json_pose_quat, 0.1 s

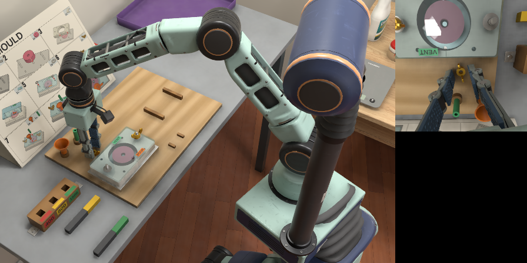R 489 322 46, 0 0 -100, -46 89 0, 30. Base. Camera -338 754 1124, 46 -47 -75, -71 -71 1
{"arm": {"position": [0.489, 0.322, 0.046], "rotation": [0.001, 0.237, -0.972, 0.000], "gripper": 0.030}, "base": [0.000, 0.000, 0.000]}

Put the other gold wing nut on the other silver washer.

{"arm": {"position": [0.489, 0.322, 0.036]}}
